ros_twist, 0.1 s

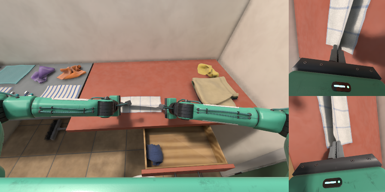R 566 -106 858, 61 41 -68, 75 1 67, 2. L 581 146 864, 67 -14 -73, -74 -2 -67, 2. Base. Head 0 48. Camera 134 0 1443, 67 0 -75, 0 -100 0

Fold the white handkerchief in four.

right_twist: {linear: {x: 0.012, y: -0.004, z: -0.033}, angular: {x: 0.00, y: -0.08, z: 0.00}}
right_gripper: {position: 0.005}
left_twist: {linear: {x: 0.014, y: -0.003, z: -0.040}, angular: {x: 0.00, y: -0.10, z: 0.01}}
left_gripper: {position: 0.000}
cmd_vel: {linear: {x: 0.000, y: 0.000}, angular: {z: 0.00}}
head: {pan: 0.00, tilt: 0.00}
